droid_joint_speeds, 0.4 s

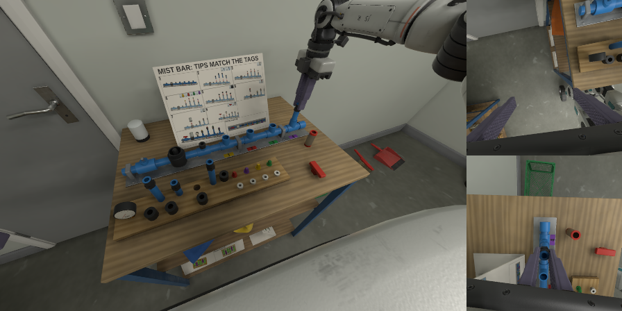R joints 114 42 -125 52 -65 87 -82, 577 -433 145, 0 0 -100, -100 7 0, 20. L joints 119 85 -95 122 106 -109 39, 320 385 189, 0 0 -100, 0 -100 0, 128. Torso joints 358. Base. Head -18 49. Camera 144 -25 464, 63 -21 -75, -31 -95 0

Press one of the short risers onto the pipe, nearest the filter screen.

[-0.04, 0.02, 0.00, 0.03, -0.01, -0.05, 0.01, 1.00, 0.00, 0.00, 0.00, 0.00, 0.00, 0.00, 0.00, 0.00, 0.000, 0.000, 0.000, 0.000, 0.00, 0.00]
